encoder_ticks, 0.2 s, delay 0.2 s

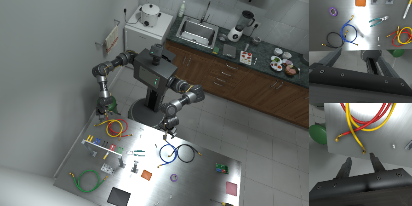R joints 112 5 -132 80 -60 17 -151, 630 -156 140, 16 -15 -98, 72 70 1, 54. L joints 150 30 -146 83 -84 50 120, 509 403 428, 0 0 -100, 0 -100 0, 110. Torso joints 733. Base. Camera 971 449 1575, -46 -19 -87, -56 82 12
3317,2102,550,2954,1363,2239,334,54,3759,2388,391,2993,1097,2619,3416,110,733,0,0,2048

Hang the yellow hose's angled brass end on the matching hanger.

3207,2078,506,2816,1409,2248,290,54,3761,2389,391,2995,1097,2619,3416,110,733,0,0,2048
